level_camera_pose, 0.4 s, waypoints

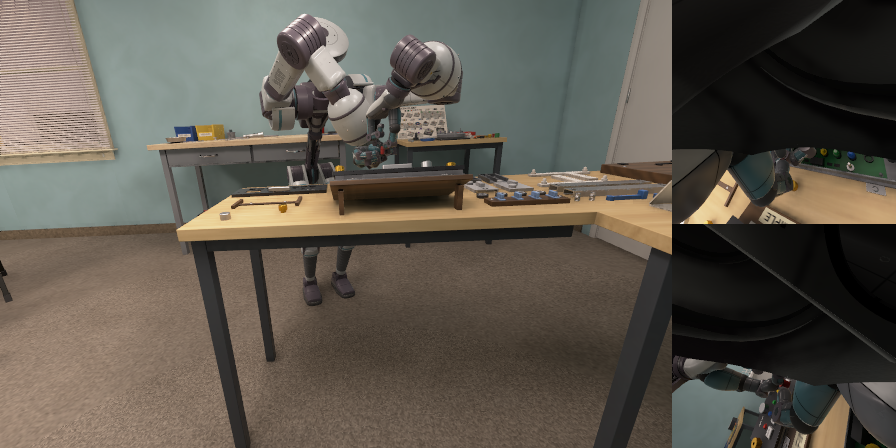R 137 88 920, 47 -8 -88, -87 9 -48, 12, tips 24 35 133, 26 81 135, 8 54 90. L 134 76 930, -3 100 5, 59 6 -81, 0, tips 24 -43 134, 28 -68 136, 9 -54 82. Base. Camera 969, -2 31 95, 100 5 0
R534522480547492412413509452012t500500500i500500500m500500500 L533519483497600505559506419000t500500500i500500500m500500500 B500500500

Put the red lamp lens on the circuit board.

R534522481547493412413509452011i499501500m500501503 L533519483497600505558506419000t500496498i501504498m500500501
